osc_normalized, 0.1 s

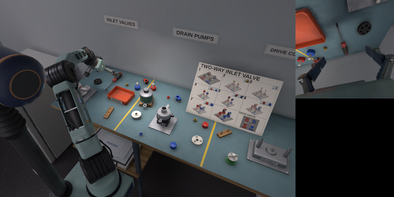R 628 387 108, 58 1 -81, 0 100 0, 138. Base. Camera -219 -350 868, 66 34 -68, 44 -90 -2

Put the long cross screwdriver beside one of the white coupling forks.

[0.000, 0.000, 0.000, 0.000, 0.000, 0.000, -1.00, 0.016, 0.028, -0.004]
